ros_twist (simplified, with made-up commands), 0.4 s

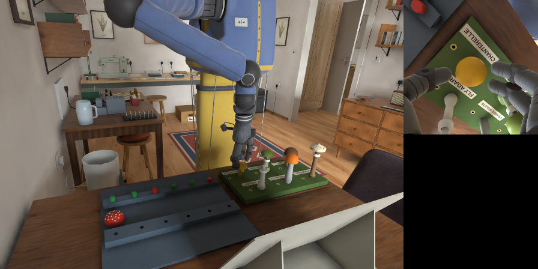R 572 -248 842, -3 6 -100, -67 74 6, 57, tips 0 -40 165, 15 39 166, -15 39 166. Base. Camera 1310 -721 1293, -86 35 -36, 37 93 3

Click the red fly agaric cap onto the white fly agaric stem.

twist: {linear: {x: 0.025, y: -0.169, z: 0.074}, angular: {x: -0.02, y: 0.01, z: 0.00}}
gripper: {position: 0.056}
thumb: {thumb_x: 0.000, thumb_y: 0.000, thumb_z: 0.000}
index: {index_x: 0.000, index_y: 0.000, index_z: 0.000}
middle: {middle_x: 0.000, middle_y: 0.000, middle_z: 0.000}
cmd_vel: {linear: {x: 0.000, y: 0.000}, angular: {z: 0.000}}
